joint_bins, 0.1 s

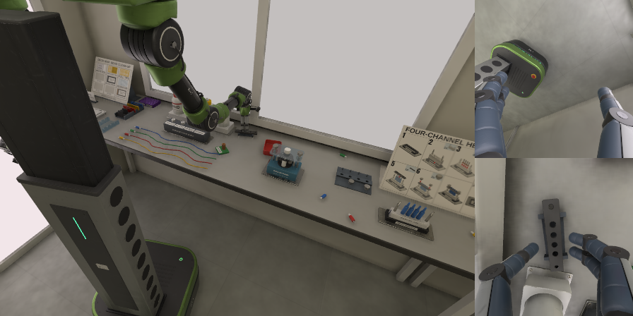R joints 17 26 64 10 -51 154, 670 -401 904, 0 -11 -99, -100 -5 1, 44, tips 0 -31 146, 12 30 146, -12 30 147. L joints 80 -1 77 33 -66 122, 195 549 764, -4 -24 -97, 87 47 -15, 126, tips 0 75 145, 12 -74 147, -12 -74 147. Torso joints 744. Base. Camera -560 -560 1663, 77 13 -63, 19 -98 4

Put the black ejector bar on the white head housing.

128 129 123 129 132 127 89 128 128 128 128 128 128 128 128 128 128 128 128 128 128 128 255 128 128 128 128 128 128 128 128 128 128 128 128 128
